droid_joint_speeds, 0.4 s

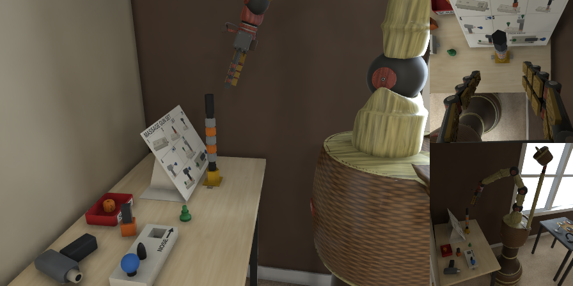R joints 43 -4 28 102 21 40 125, 470 -328 1176, 34 -1 -94, -4 -100 -1, 74. Torso joints 309. Base. Camera 340 821 1370, 16 -92 -35, -99 -15 -4

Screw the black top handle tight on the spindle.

[0.29, -0.31, 0.14, 0.30, 0.73, -0.16, -0.88, 0.30, 0.002, 0.000, 0.000, 0.000]
